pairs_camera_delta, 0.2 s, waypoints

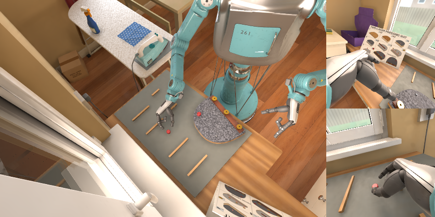R 21 93 1082, 26 95 17, -96 27 -1, 21, tips 15 22 124, 15 72 125, 7 43 74. L 466 67 881, -72 48 50, -23 -85 48, 71, tips 15 13 123, 15 -104 124, 6 -43 74. Base. Camera 1043, -12 -46 -88

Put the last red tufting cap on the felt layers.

R: position x=+1 y=+3 z=+0 grip=+1 thumb thumb_x=-1 thumb_y=+0 thumb_z=+0 index index_x=+0 index_y=+0 index_z=+0 middle middle_x=+0 middle_y=+1 middle_z=+0 | L: position x=+0 y=+0 z=+0 rotation rx=+0.0 ry=+0.2 rz=+0.0 grip=+1 thumb thumb_x=+0 thumb_y=+0 thumb_z=+0 index index_x=+0 index_y=-2 index_z=-1 middle middle_x=+0 middle_y=+0 middle_z=+0 | base forward=+0 left=+0 turn_left=+0.0
